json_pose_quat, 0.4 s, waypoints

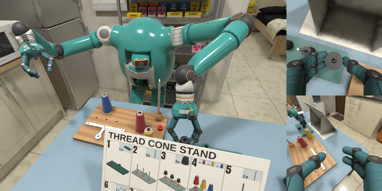R 556 -264 1127, 48 69 -54, 82 -57 0, 34, tips 0 -26 146, 12 25 147, -12 25 147. L 592 330 939, 43 13 -89, 29 -96 0, 29, tips 0 24 145, 12 -22 147, -12 -23 147. Base. Camera 962 313 1409, -75 -27 -60, -30 95 -4
{"right": {"position": [0.556, -0.264, 1.127], "rotation": [0.223, -0.776, -0.408, -0.427], "gripper": 0.034, "thumb": [0.000, -0.026, 0.146], "index": [0.012, 0.025, 0.147], "middle": [-0.012, 0.025, 0.147]}, "left": {"position": [0.592, 0.330, 0.939], "rotation": [0.036, -0.962, -0.144, -0.228], "gripper": 0.029, "thumb": [0.000, 0.024, 0.145], "index": [0.012, -0.022, 0.147], "middle": [-0.012, -0.023, 0.147]}, "base": [0.000, 0.000, 0.000]}

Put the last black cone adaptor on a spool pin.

{"left": {"position": [0.592, 0.331, 0.930], "rotation": [0.036, -0.962, -0.144, -0.229], "gripper": 0.015, "thumb": [0.000, 0.015, 0.143], "index": [0.012, -0.016, 0.145], "middle": [-0.012, -0.015, 0.145]}}
